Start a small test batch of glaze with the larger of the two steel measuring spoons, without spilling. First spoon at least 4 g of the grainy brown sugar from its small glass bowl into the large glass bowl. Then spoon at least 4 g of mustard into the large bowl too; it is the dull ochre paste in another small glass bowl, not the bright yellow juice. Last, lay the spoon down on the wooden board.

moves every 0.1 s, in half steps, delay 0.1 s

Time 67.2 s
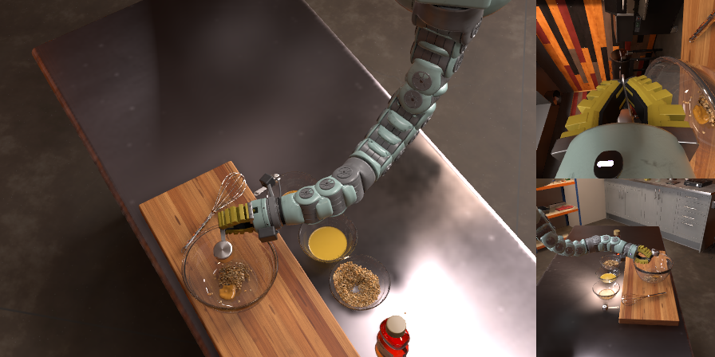C557 R457859460402516490514598515000e538855495

hold
hold
hold
hold
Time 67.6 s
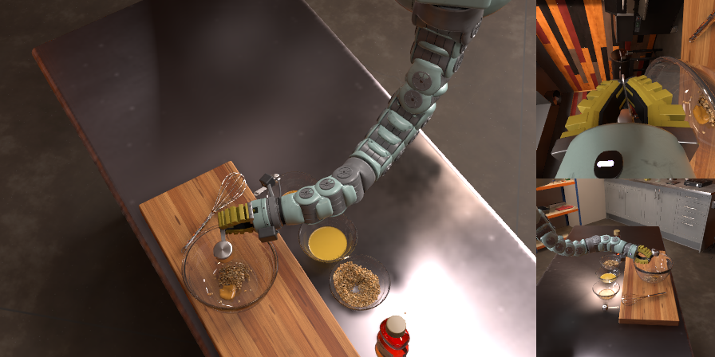C557 R457859460402516490514598515000e538855495

hold
hold
hold
hold
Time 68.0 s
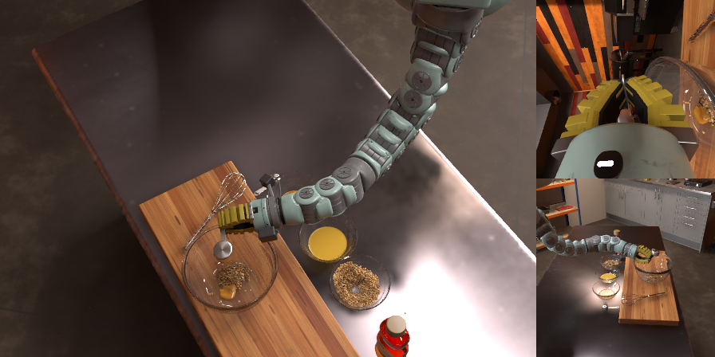C557 R457859460402516490514598515000e538855495

hold
hold
hold
hold
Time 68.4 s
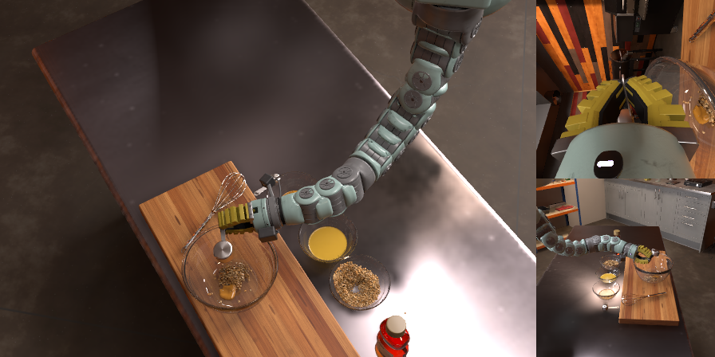C557 R457859460402516490514598515000e538855495

hold
hold
hold
hold
